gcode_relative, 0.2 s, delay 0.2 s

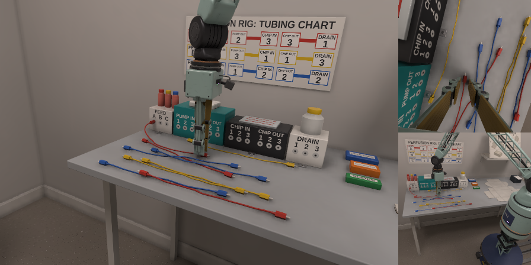R 691 -443 37, 0 0 -100, -14 99 0, 26. Base. Camera 358 259 343, 42 -85 -32, -89 -46 6

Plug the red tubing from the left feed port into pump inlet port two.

G91 G1 X0.2 Y-0.8 Z-1.0 A0.0 B0.0 C0.0 S25.6
